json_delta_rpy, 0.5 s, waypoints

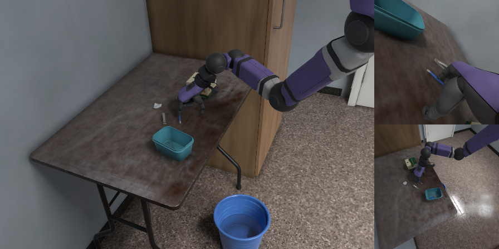R 550 -144 777, 3 -11 -99, 86 51 -3, 48, tips 15 1 122, 15 92 122, 7 36 87, -9 31 78, -18 32 70. Camera 41 832 1554, 38 -70 -60, -90 -43 -6

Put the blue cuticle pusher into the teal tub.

{"arm": {"position": {"x": 6.7, "y": 5.4, "z": 4.4}, "rotation": {"roll": 1.4, "pitch": 0.6, "yaw": 0.0}, "grip": 0.26, "thumb": {"thumb_x": 0.7, "thumb_y": 18.5, "thumb_z": -16.8}, "index": {"index_x": 0.9, "index_y": -17.3, "index_z": -16.5}, "middle": {"middle_x": 0.0, "middle_y": -0.6, "middle_z": -0.3}, "ring": {"ring_x": -0.1, "ring_y": -0.1, "ring_z": -0.7}, "little": {"little_x": -0.1, "little_y": 0.7, "little_z": 0.4}}}
